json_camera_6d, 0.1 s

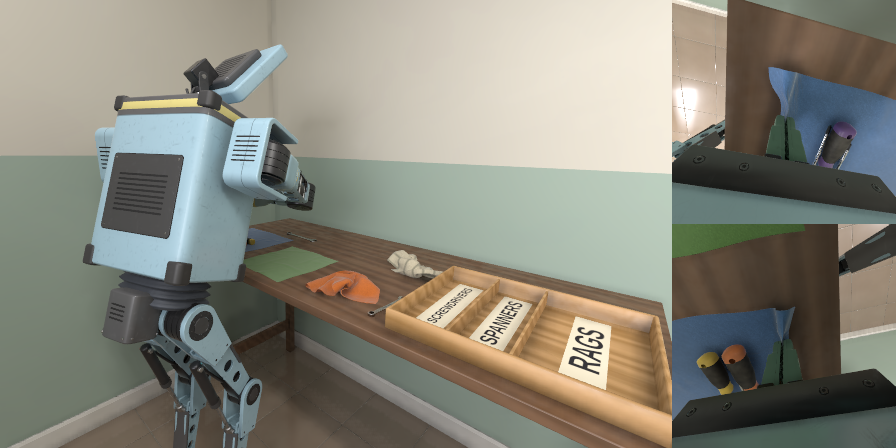R -433 70 1285, -3 98 22, -65 15 -75, 2. L -579 39 1412, -3 98 22, 66 -15 74, 2. Base. Camera 1246, 2 -97 -22
{"right": {"position": [-0.433, 0.070, 1.285], "rotation": [0.759, 0.166, -0.630, -0.650, 0.146, -0.746], "gripper": 0.002}, "left": {"position": [-0.579, 0.039, 1.412], "rotation": [-0.751, -0.165, 0.639, 0.659, -0.146, 0.738], "gripper": 0.002}, "base": [0.000, 0.000, 0.000]}

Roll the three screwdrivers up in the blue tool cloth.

{"right": {"position": [-0.427, 0.054, 1.288], "rotation": [0.758, 0.174, -0.628, -0.647, 0.090, -0.757], "gripper": 0.000}, "left": {"position": [-0.574, 0.023, 1.415], "rotation": [-0.752, -0.161, 0.640, 0.657, -0.092, 0.748], "gripper": 0.000}, "base": [0.000, 0.000, 0.000]}
